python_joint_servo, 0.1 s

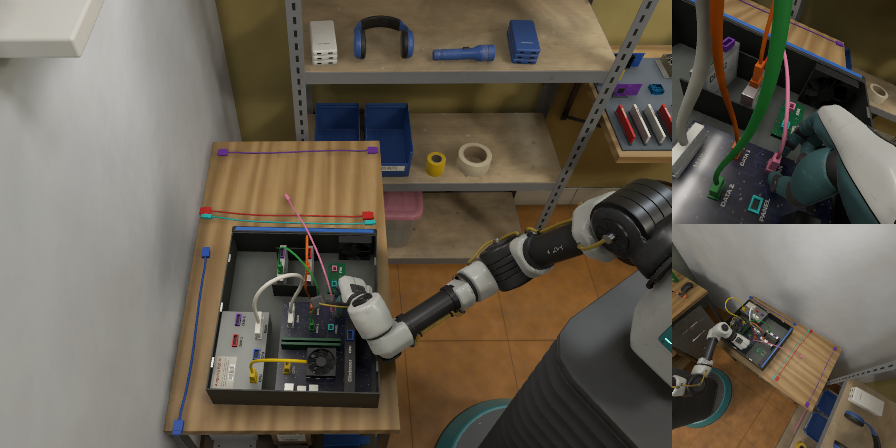R joints -3 26 86 -14 -95 132, 319 -533 40, 23 -20 -95, -61 -80 2, 9, tips 15 30 124, 15 65 125, 7 43 68, -10 41 61, -22 40 55. Torso joints 445. Base. Camera 665 -10 1215, -33 -50 -81, -83 55 0
arm.servo_j([-0.046, 0.462, 1.501, -0.241, -1.652, 2.300])
arm.gripper.move(0.009)
arm.move_thumb(0.015, 0.030, 0.124)
arm.move_index(0.015, 0.065, 0.125)
arm.move_middle(0.007, 0.043, 0.068)
arm.move_ring(-0.010, 0.041, 0.061)
arm.move_little(-0.022, 0.040, 0.055)
torso.move(0.445)
base.move(0.000, 0.000, 0.000)

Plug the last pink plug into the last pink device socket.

arm.servo_j([-0.046, 0.467, 1.511, -0.237, -1.661, 2.298])
arm.move_index(0.015, 0.064, 0.126)
arm.move_middle(0.007, 0.044, 0.072)
arm.move_ring(-0.011, 0.041, 0.064)
arm.move_little(-0.022, 0.040, 0.058)
